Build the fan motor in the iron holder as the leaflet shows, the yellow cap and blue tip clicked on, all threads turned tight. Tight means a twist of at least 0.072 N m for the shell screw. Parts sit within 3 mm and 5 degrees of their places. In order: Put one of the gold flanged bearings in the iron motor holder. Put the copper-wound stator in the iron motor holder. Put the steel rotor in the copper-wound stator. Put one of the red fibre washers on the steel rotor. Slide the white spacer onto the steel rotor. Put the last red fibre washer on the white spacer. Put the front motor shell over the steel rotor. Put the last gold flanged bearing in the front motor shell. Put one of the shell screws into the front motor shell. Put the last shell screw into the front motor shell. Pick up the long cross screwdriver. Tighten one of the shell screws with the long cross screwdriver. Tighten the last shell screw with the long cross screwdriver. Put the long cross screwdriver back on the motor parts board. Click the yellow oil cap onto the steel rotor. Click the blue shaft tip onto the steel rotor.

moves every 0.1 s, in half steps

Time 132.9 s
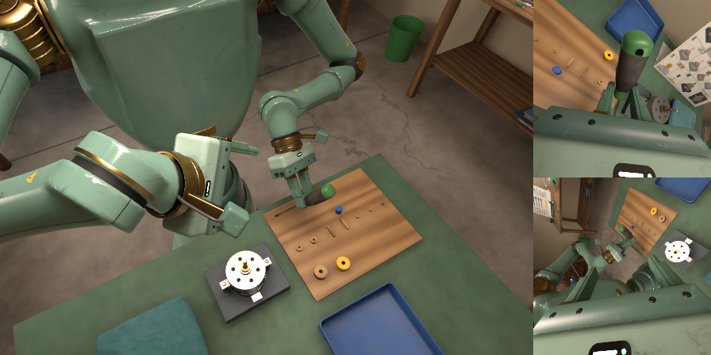C555 R494600319545576547476561425073e402585302 L523662346531567432432465435026e554634437

R555564533501552564483 L473468450479544459500
R548560529492556560500 L471470449478544458500
R543556526485558556500 L467470448477542460500
R537550523479560550500e587476528 L468474450479538463500
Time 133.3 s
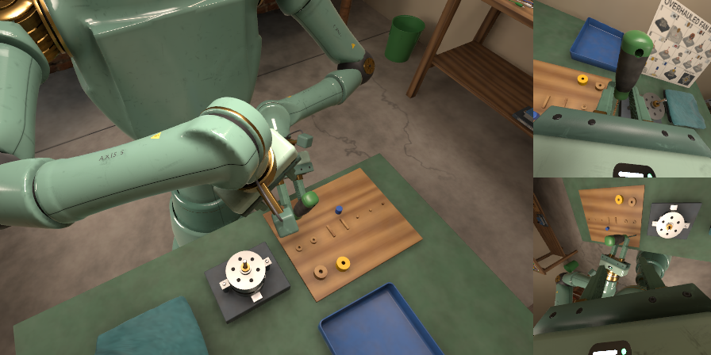C555 R503612325525591533431541440056e422579305 L517656337526548416410480461026e558631430

R532544520474562543500 L471476457483536465500
R526536515472558535500 L481482469487526474500
R521526512474550527500 L487488482493516484500
R514516508480534516500 L493494492497508494500
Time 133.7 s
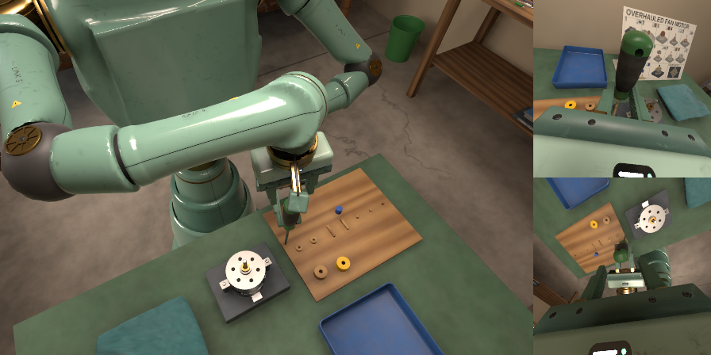C555 R510622328504600506403505476056e437575312 L512652328515533407401499484026e560627424

R509508505486520508500
R503504502494510503500
hold
hold
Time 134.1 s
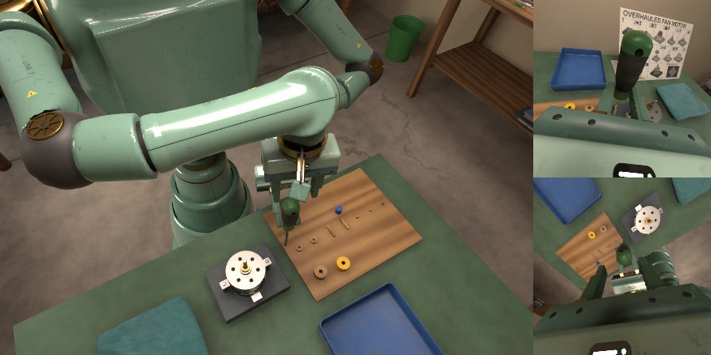C555 R512623329500600500401500485056e441573314 L512652328514533407401500485026e560627424

hold
hold
hold
R499498502
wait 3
R496508503502500501500
R496522503
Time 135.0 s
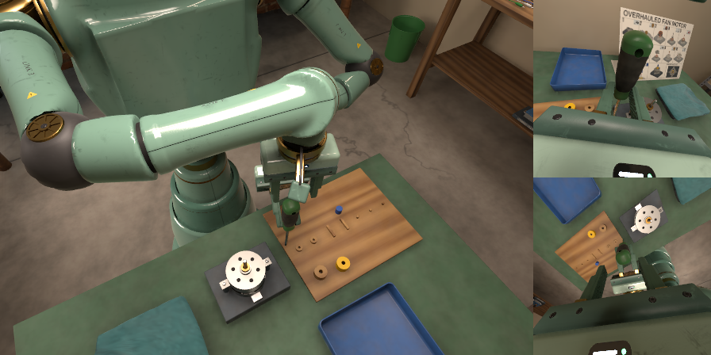C555 R511624329500600500401500485056e441574314 L512652328514533407401500485026e560627424

R495542502502500501500
R495556502502500501500
R496564503502500501500
R498564503
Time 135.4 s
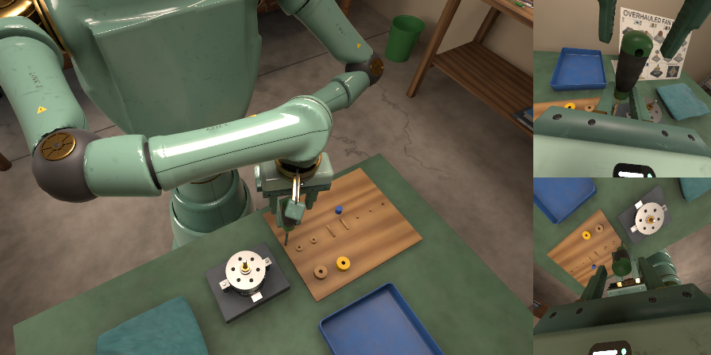C555 R511636330499600502401499485056e440581314 L512652328514533407401500485026e560627424

R498554503
R499540502
R500528500
R499520502
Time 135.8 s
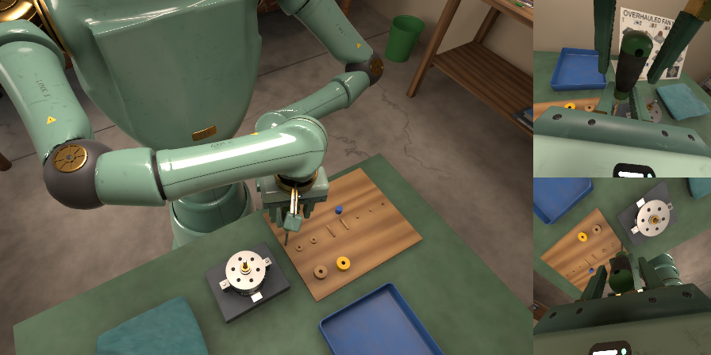C555 R511645330499600502401499485056e440586315 L512652328514533407401500485026e560627424

hold
hold
hold
R500500500500500500460
R500500500500500500460
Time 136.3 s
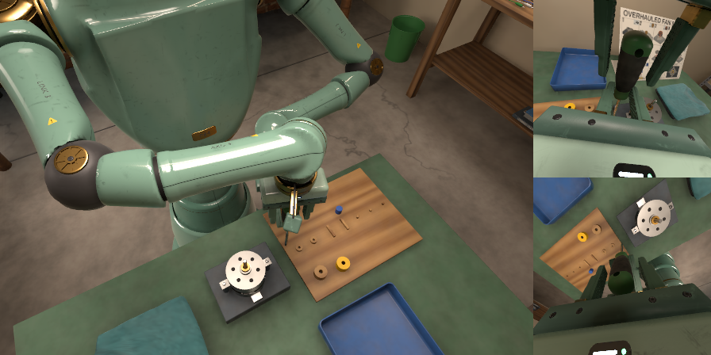C555 R511645330499600502401500485048e440587315 L512652328514533407401500485026e560627424

R499500502500500500460
R497498501500500500490
R497498501499500502490
R498500499499500502490
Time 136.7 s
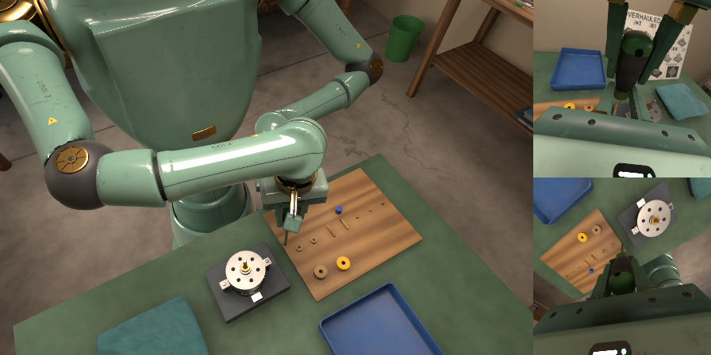C555 R511645330499600502401500485033e440587315 L512651328514533406401500485026e560627424

hold
hold
R497498501
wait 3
L500500500500500500526
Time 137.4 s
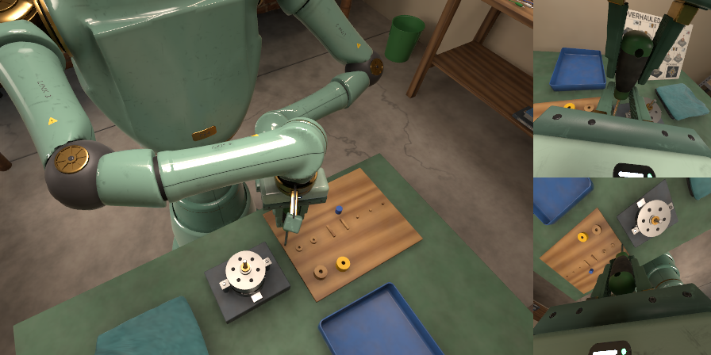C555 R511645330499600502401500485033e440587315 L512651328514533406401500485027e560627424

hold
hold
hold
L499498506
L498494515
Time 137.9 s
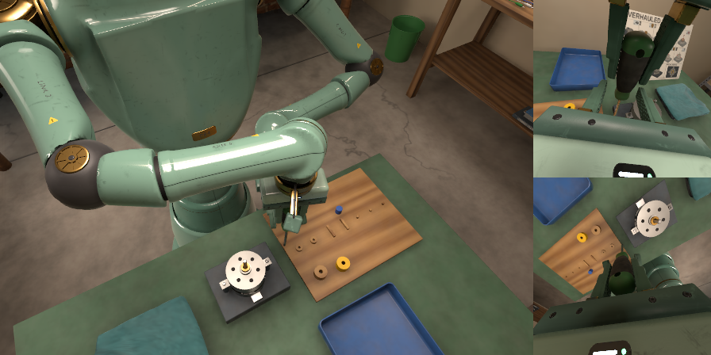C555 R510645330499600501401499485033e440587315 L512651328514533406401500485052e560627424

R500498500500494500500 L495488529
R497496501500482500500 L492482548
R496490500501462498500 L490478563
R494484499499438497500e495484493 L490476568
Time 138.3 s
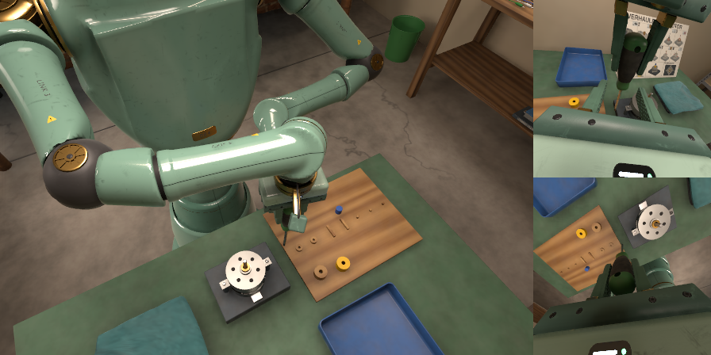C555 R510645330499600502404499471033e440586314 L510648337514533407401500485052e562627431

R490482497498418499500e493476492 L491480557
R489482496497406498500e490472490 L495486538
R488484493498400499500 L497492521
R486488492500398500500 L498496508
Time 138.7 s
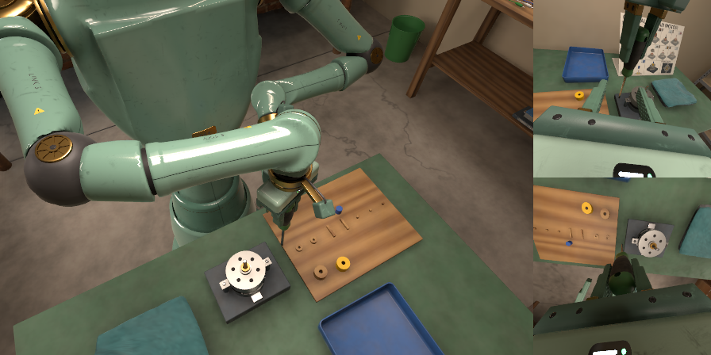C555 R508641329500600500442499419033e438580312 L509645346514533407401500485052e562626437

R487492490500396500500
R485496490500396500500
R485498490500398500500
R485498490500398500500
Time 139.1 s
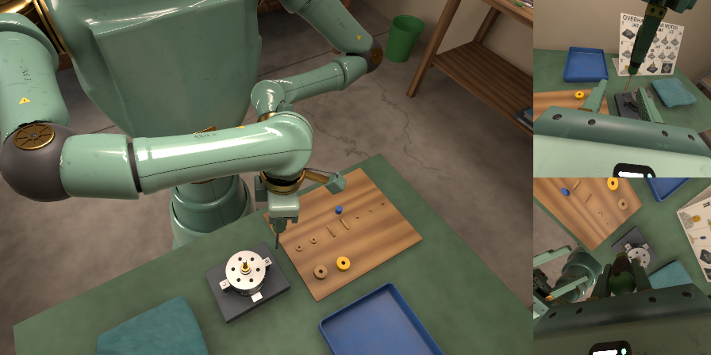C555 R505641327500600500505500400033e435575311 L509645346514533406401500485052e562626437

R485498490500396500500
R485500490500396500500
R487500490500400500500e491492495
R489500491500408500500
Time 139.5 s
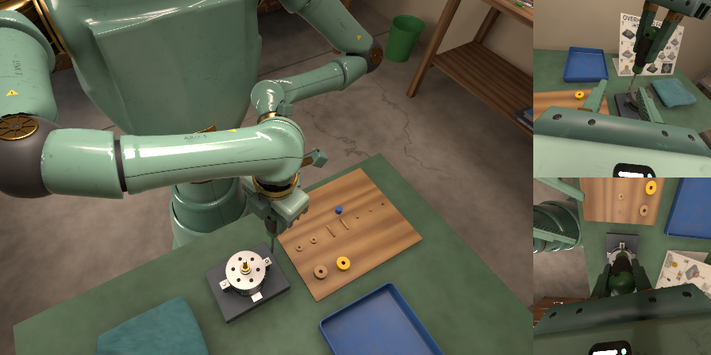C555 R502641324500600500578500437033e433571309 L509645346514533406401500485052e562626437

R490502494500416500500
R491504495500420500500
R491504495499422502500
R494504494499424502500
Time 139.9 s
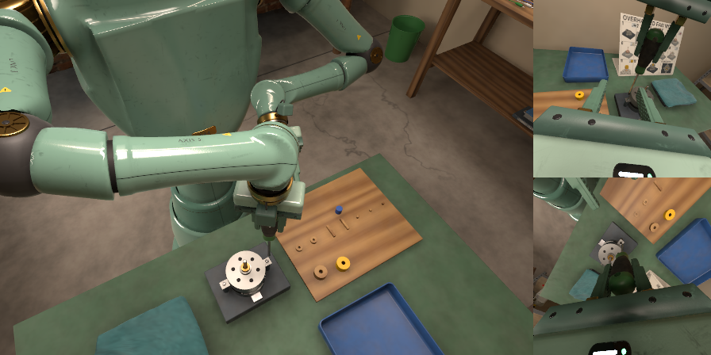C555 R500642323500600500600500492033e431569309 L509645346514533406401500485052e562626437

R495504497500436500500
R497502498500454500500
R497500498500474500500
R498500499
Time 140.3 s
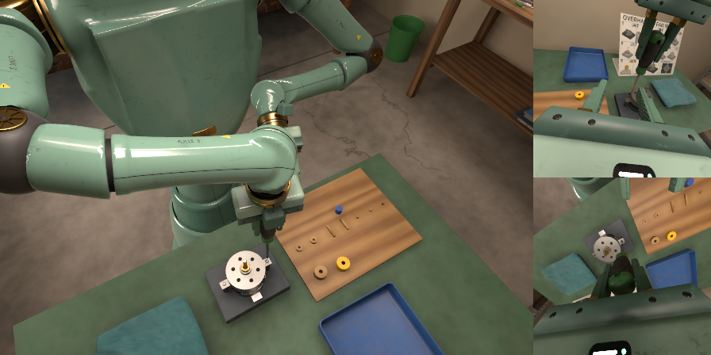C555 R499642322500600500596500527033e431568309 L509645346514533406401500485052e562626437

R497500501500498500500
hold
R500498500
R500502500500504500500
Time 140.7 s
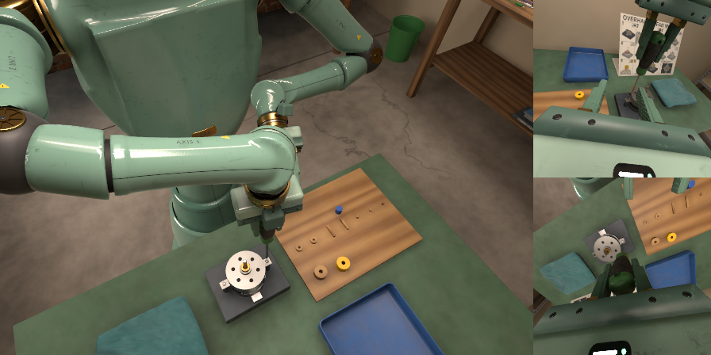C555 R499643322500600500596500528033e431568309 L509645346514533406401500485052e562626437

R501510503500510500500
R498518503500516500500
R499520502500518500500
R500518500500512500500
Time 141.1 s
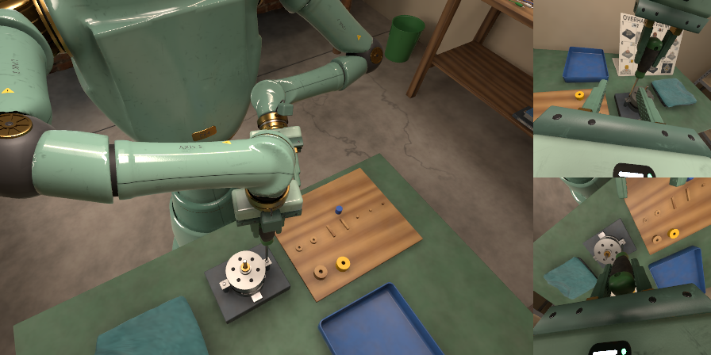C555 R499646322499600500598501519032e431570309 L509645346514533406401500485052e562626437

R500514500500500500500
R499512502500500500500
R500510500500514500500
R498508499499546502500
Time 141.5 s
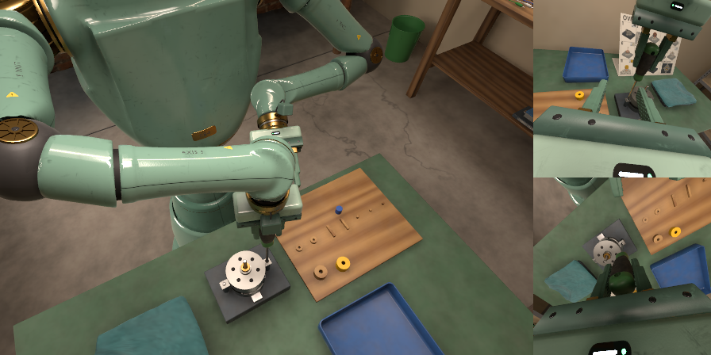C555 R499648323500600501599500516033e432572309 L509645347514532406401500485052e562626437

R498508499500584500500 L500500500
R498508499500608500500
R498508499500616500500e495530497
R496508500500618500500
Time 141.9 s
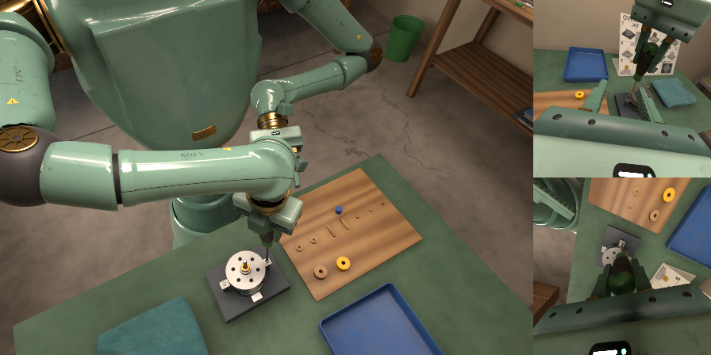C555 R500648323500600501585501447032e431575308 L509645347514533406401500485052e562626437

R496508500500620500500
R496508500502618501500
R497508501502618501500
R497508501502594501500
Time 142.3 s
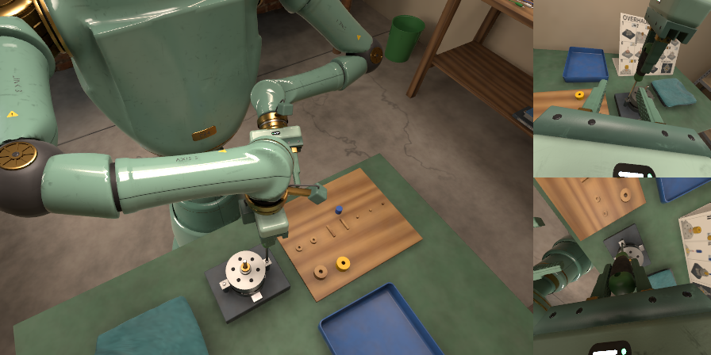C555 R499648323501600500515500401032e429580308 L509645347514533406401500485052e562626437

R497508501500548500500
hold
hold
hold
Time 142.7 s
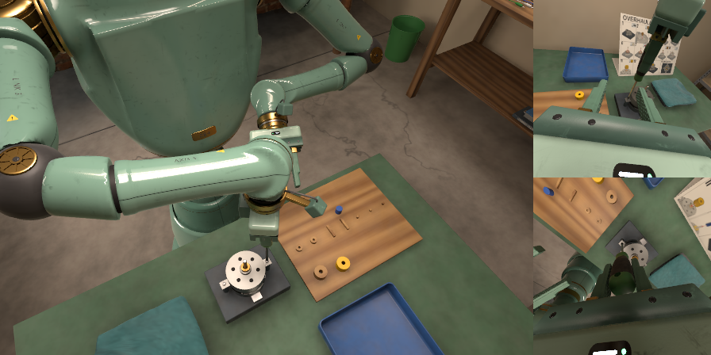C555 R499648323501600500494500400032e429581308 L509645347514532406401500485052e562626437

R500508500502544501500
R501508498502586501500
R500508500502604501500e498534503
R500508500500608500500
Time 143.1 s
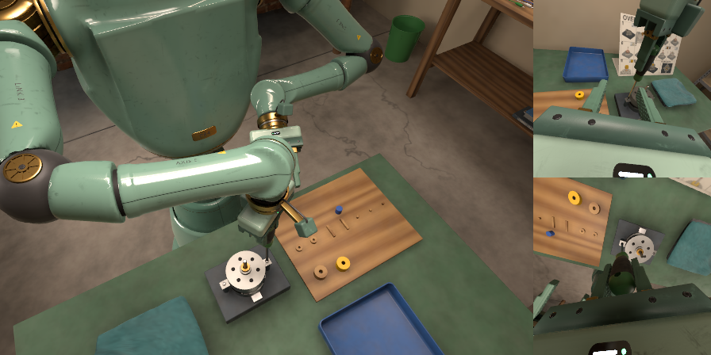C555 R500648323500600500448500415032e429584308 L509645347514533406401500485052e562626437

R500508500500608500500
R498508499501608498500
R498508499501608498500
R498508499501608498500
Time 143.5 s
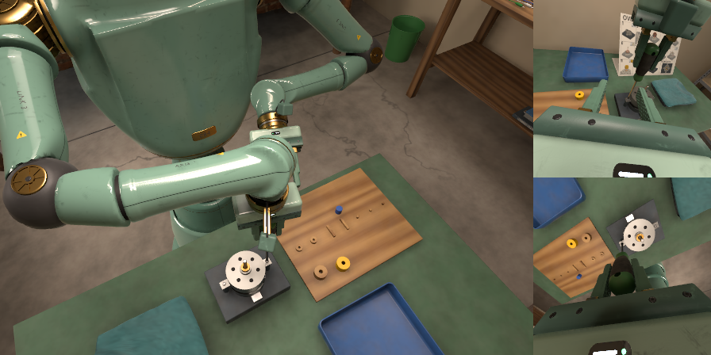C555 R499648323500600499401500486032e428589309 L509645347514532406401500485052e562626437

R500508500500608500500
R500508500500608500500
R500508500500608500500e499522506
R498508499501600498500e499508502
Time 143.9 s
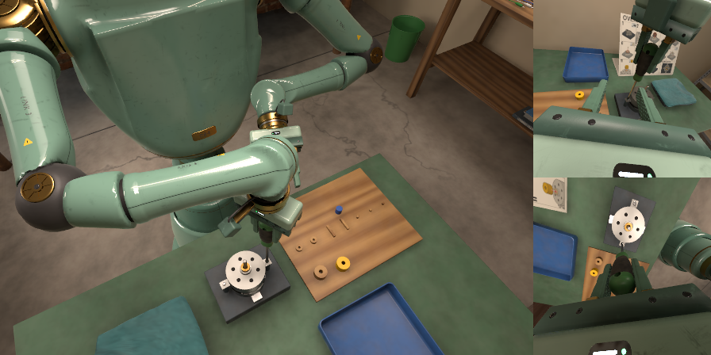C555 R500648323499600499414500551032e429594310 L509645347514532406401500485052e562626437

R498508499500564500500e497504501
R500508500500524500500e500502500
hold
hold
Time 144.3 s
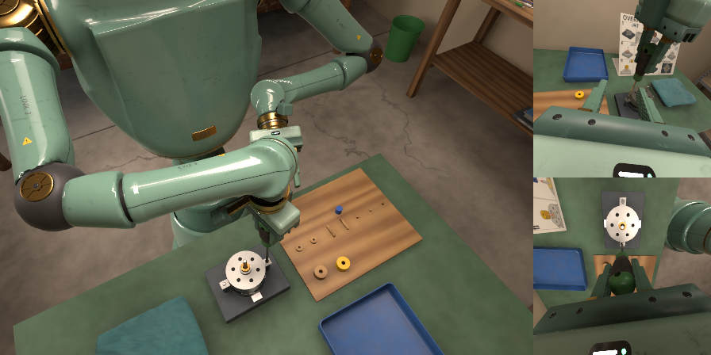C555 R500648323499600499432500573032e429593310 L509645347514533406401500485052e562626437

R500494500500492500500
R500484500500478500500
R501482503500440500500
R501490503500404500500
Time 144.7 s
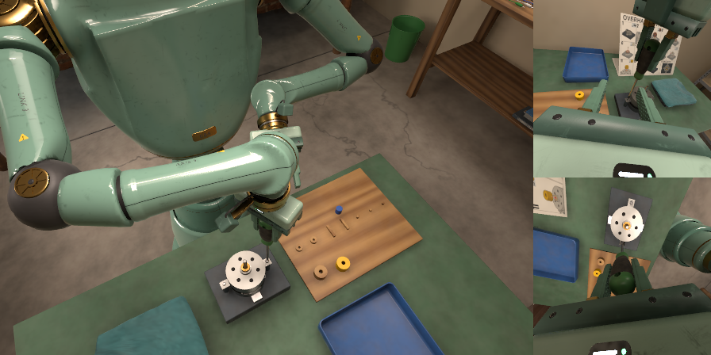C555 R500646323499600499418500557033e429590309 L509645346514533406401500485052e562626437

R500494500498386499500
R498496499500382500500
R498498499500380500500
R500498500500380500500
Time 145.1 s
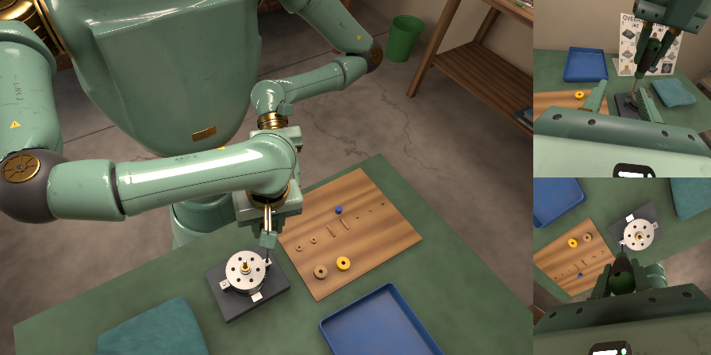C555 R500646322500600499406500465033e429583308 L509645346514533406401500485052e562626437

R499498502500382500500
R500498500500382500500
R500498500500380500500
R500498500500380500500
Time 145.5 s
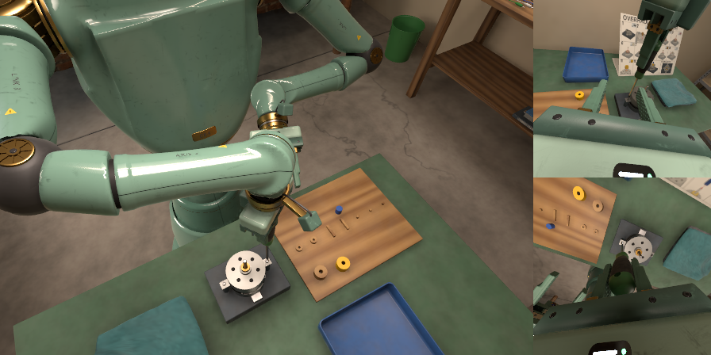C555 R500645322500600500466500406033e430578308 L509645346514533406401500485052e562626437

R500498500500380500500e500484500
R499498502500380500500
R498498499500380500500
R500498500500382500500
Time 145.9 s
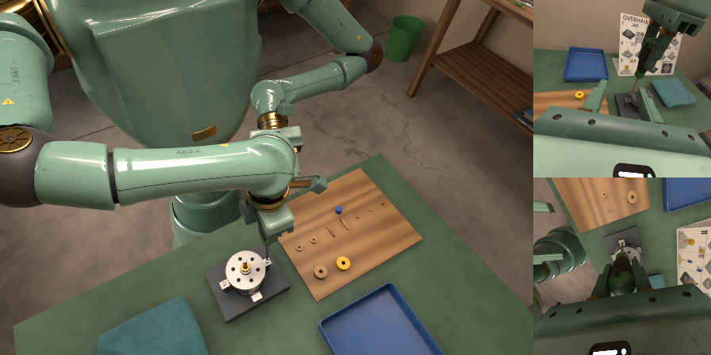C555 R499646322500600501551501414033e430574308 L509645346514533406401500485052e562626437

R499498502500382500500
R499498502500380500500
R500498500500380500500
R498500499500382500500
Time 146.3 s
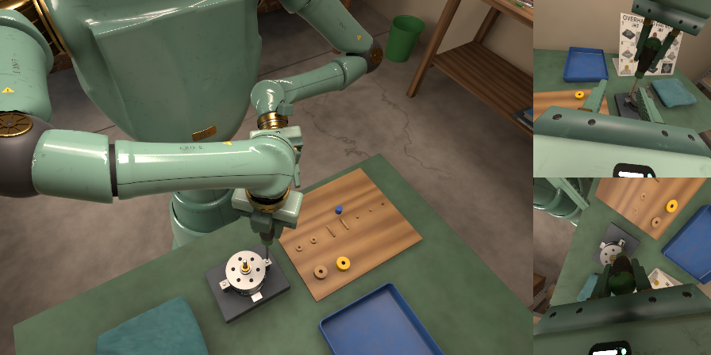C555 R499645322500600501596501473033e431569309 L509645346514533406401500485052e562626437

R499498502500380500500
R499498502499380502500
R499500502499380502500
R500504500500388500500
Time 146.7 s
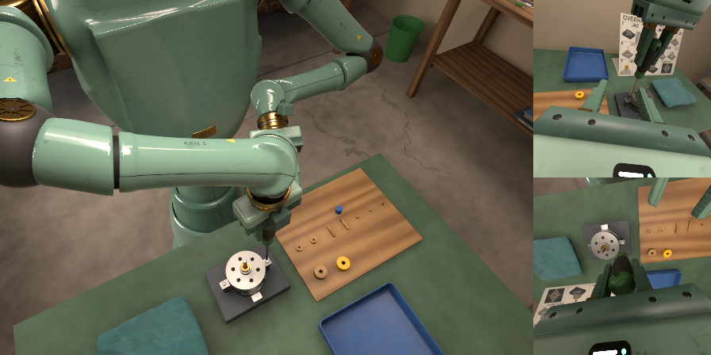C555 R499646323499600500576501565033e433566310 L509645347514533406401500485052e562626437

R500510500500430500500
R498514499
R499514502500504500500
R499508502500520500500
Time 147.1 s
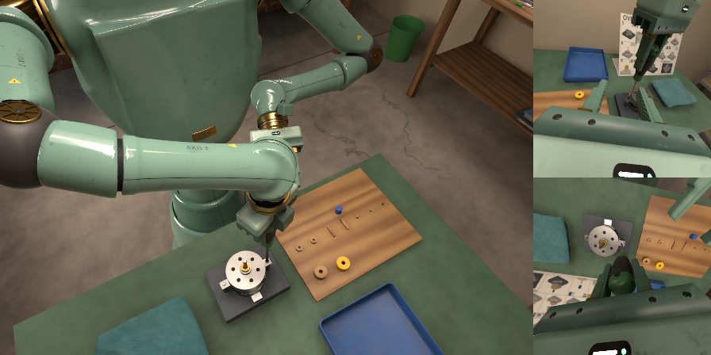C555 R499648323499600501564500577032e433567310 L509645347514533406401500485052e562626437

R499504502500556500500
R500504500500592500500e491520495
R498504499500612500500
R498504499501616498500
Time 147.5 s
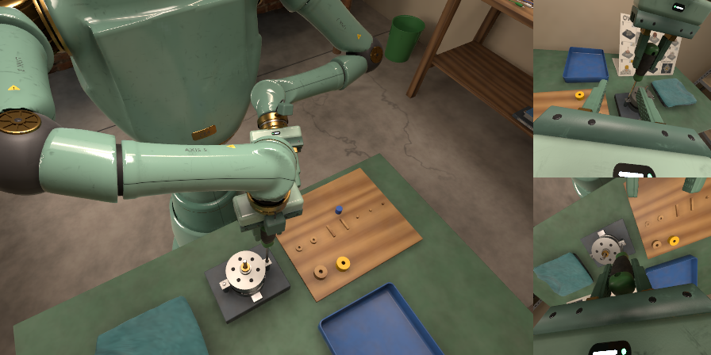C555 R499648323499600501598501522032e433569309 L509645347514532406401500485052e562626437

R498504499501616498500
R500504500500616500500
R500504500500616500500
R500506500500616500500
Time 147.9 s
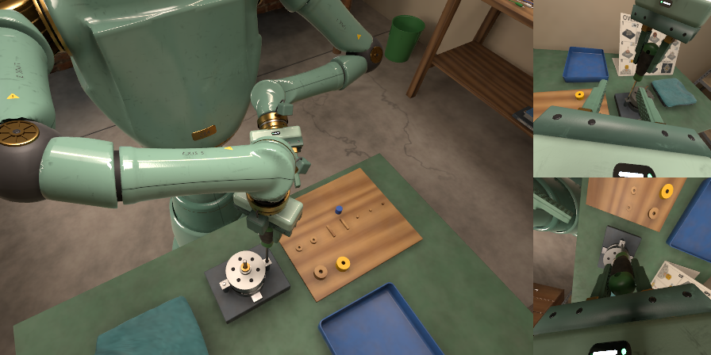C555 R500648323500600501582501442032e432572309 L509645347514533406401500485052e562626437

R498506499501616498500
R498506499501616498500
R500506500501616498500
R500506500500616500500e492530498
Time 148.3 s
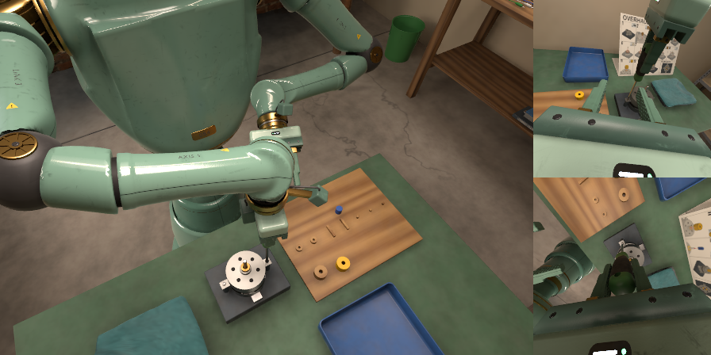C555 R499648323500600500522500402032e430576308 L509645347514533406401500485052e562626437

R500506500500614500500
R500506500501616498500
R498506499501616498500
R500506500501616498500
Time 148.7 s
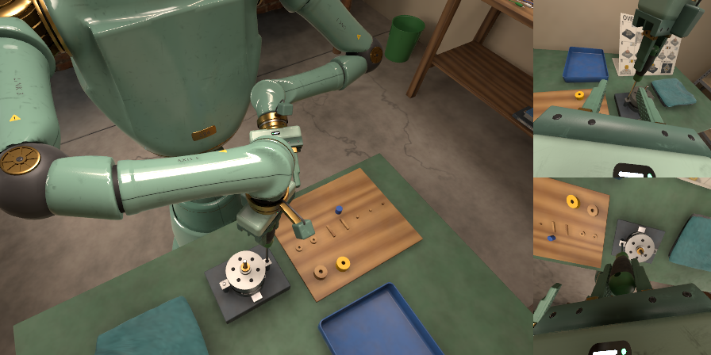C555 R499648323500600500435500424032e429581308 L509645347514532406401500485052e562626437

R500506500500616500500
R500506500500616500500
R500506500501616498500
R499506502499616497500e495538504
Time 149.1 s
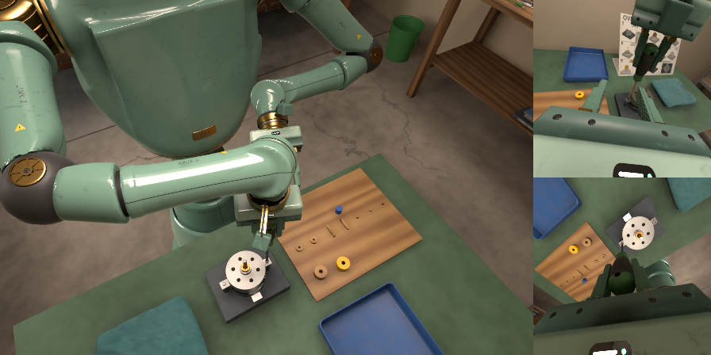C555 R500648323500600499400500498032e429586309 L509645347514532406401500485052e562626437

R499506502500616500500
R500506500501608498500
R500506500501570498500
hold
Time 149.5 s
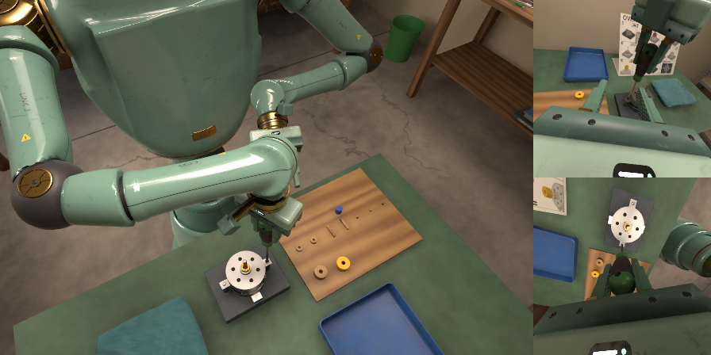C555 R500648323499600498416500554032e429591310 L509645347514532406401500485052e562626437

hold
hold
R500494500500494500500
R500482500500480500500
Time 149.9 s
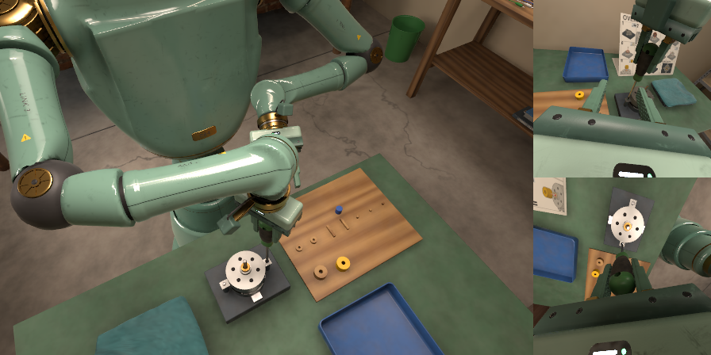C555 R500647323499600498415500553032e429591310 L509645346514533406401500485052e562626437

R500482500500440500500
R500490500500402500500
R500496500500386500500
R500496500502382501500
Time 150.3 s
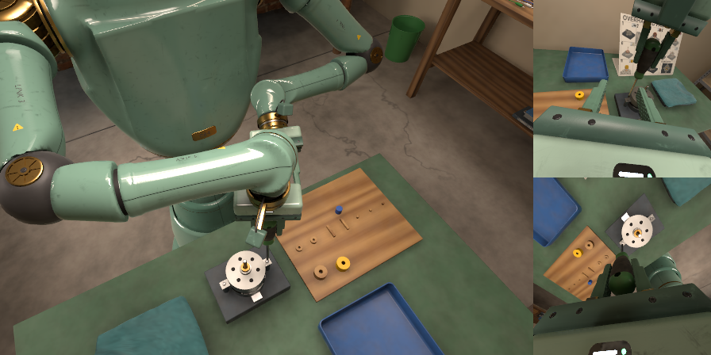C555 R500646323500600499401500486033e429585308 L509645346514532406401500485052e562626437

R498498499500380500500
R500498500500380500500e499478497
R499498502500380500500
R499498502500382500500
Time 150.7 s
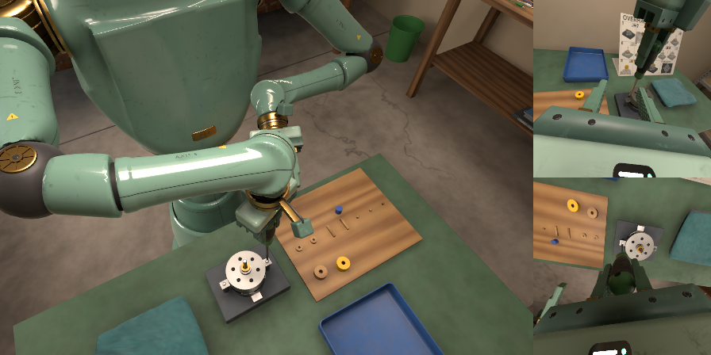C555 R500646323500600499447500415033e429580308 L509645346514533406401500485052e562626437

R500498500500382500500
R498498499500380500500
R498498499500380500500
R499498502500380500500
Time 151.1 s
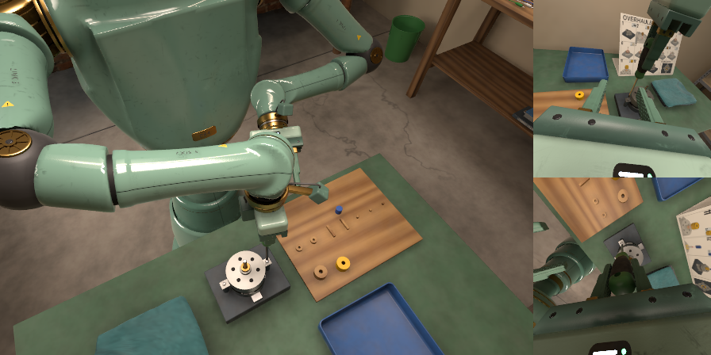C555 R499646322501600500531500405033e430575308 L509645346514533406401500485052e562626437

R499498502500380500500
R499498502500380500500
R499498502499382502500
R500498500499382502500e507488504
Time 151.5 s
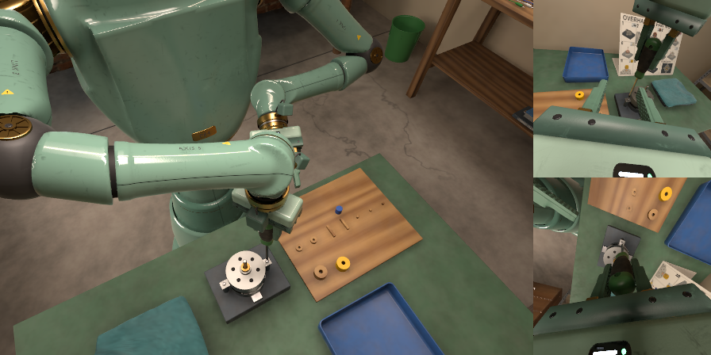C555 R499646323500600501588500453032e431570309 L509645346514533406401500485052e562626437

R500498500500380500500
R499498502500380500500
R497498501500382500500
R499500502499382502500
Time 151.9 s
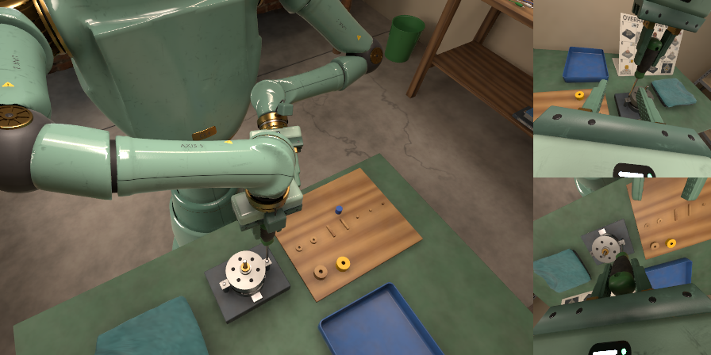C555 R499646323499600501588500547032e432567309 L509645346514533406401500485052e562626437

R500502500499380502500
R500504500500388500500
R500510500500430500500
R500512500
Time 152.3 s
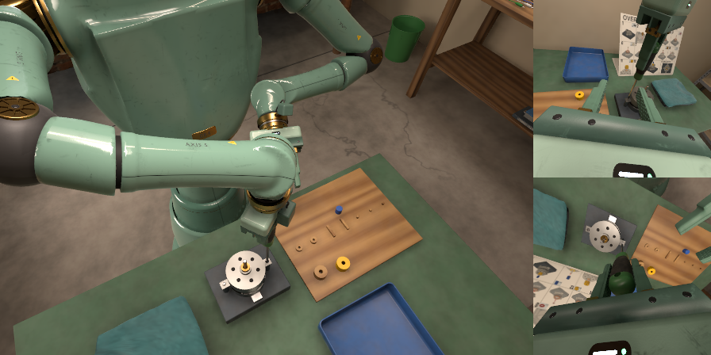C555 R499647322499600500542500591032e433566310 L509645346514533406401500485052e562626437

R499512502500502500500
R499508502500520500500
R500506500500558500500
R498504499500596500500
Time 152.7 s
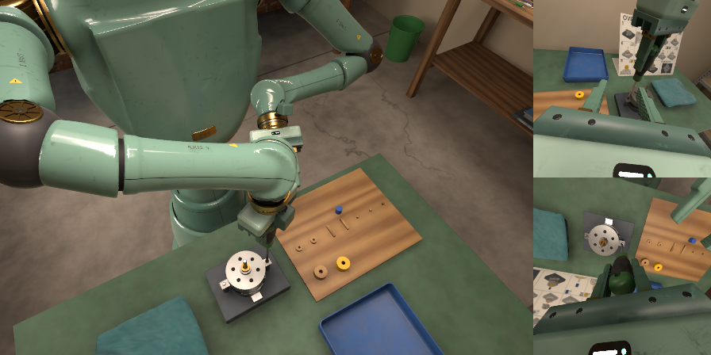C555 R499648323498600501566501575032e434567310 L509645347514532406401500485052e562626437

R498504499500616500500
R498504499500620500500e494524494
R498504499500622500500
R498504499500622500500
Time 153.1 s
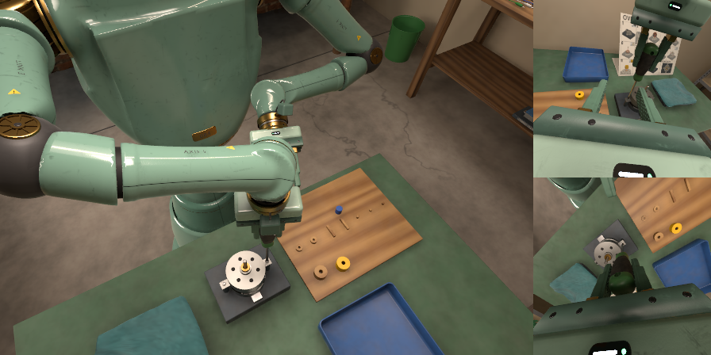C555 R500648323499600501600501509032e432571309 L509645347514533406401500485052e562626437

R498504499501620498500
R498504499500620500500
R500504500500620500500
R500504500500622500500
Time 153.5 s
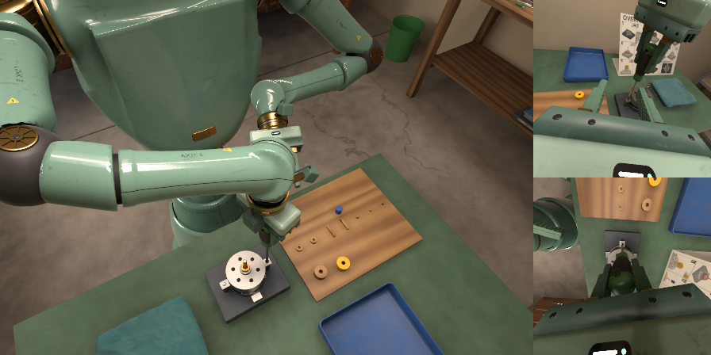C555 R500648323500600501572501430032e431574308 L509645347514533406401500485052e562626437

R498504499500622500500
R498506499501620498500e490532497
R498506499501620498500
R500506500500620500500
